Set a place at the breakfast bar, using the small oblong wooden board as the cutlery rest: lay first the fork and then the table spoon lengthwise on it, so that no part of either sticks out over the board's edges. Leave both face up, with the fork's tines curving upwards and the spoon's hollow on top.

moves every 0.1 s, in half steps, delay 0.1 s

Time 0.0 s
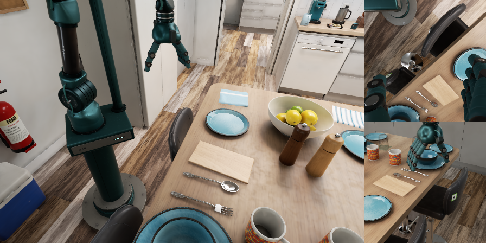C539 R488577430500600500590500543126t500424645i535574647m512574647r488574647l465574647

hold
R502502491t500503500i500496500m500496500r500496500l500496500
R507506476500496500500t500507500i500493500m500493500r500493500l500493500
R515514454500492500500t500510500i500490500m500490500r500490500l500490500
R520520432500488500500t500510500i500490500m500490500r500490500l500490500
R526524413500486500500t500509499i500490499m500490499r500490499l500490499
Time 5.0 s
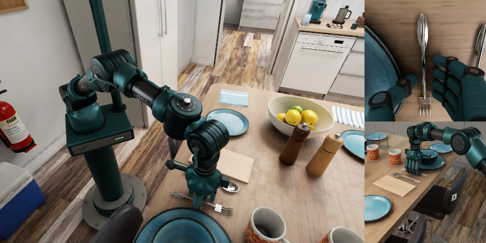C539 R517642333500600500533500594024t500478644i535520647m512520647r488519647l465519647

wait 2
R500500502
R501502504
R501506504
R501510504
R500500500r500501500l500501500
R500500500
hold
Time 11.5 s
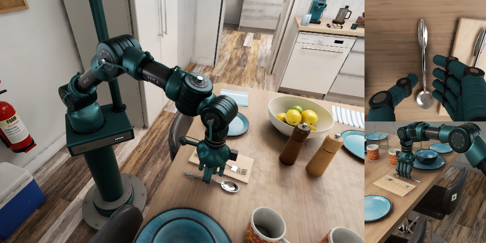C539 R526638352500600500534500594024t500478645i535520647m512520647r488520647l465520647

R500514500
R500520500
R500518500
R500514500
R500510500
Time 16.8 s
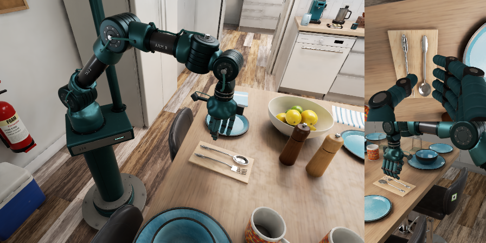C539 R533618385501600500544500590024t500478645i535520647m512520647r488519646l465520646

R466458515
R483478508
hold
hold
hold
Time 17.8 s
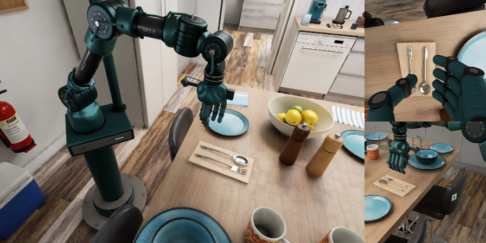C539 R526609388500600500544500590024t500477644i535520647m512520646r488520646l465520646

hold
hold
hold
hold
hold
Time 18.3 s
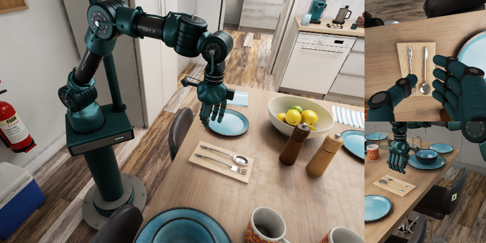C539 R526609388500600500544500590024t500477644i535520647m512520646r488520646l465520646

done
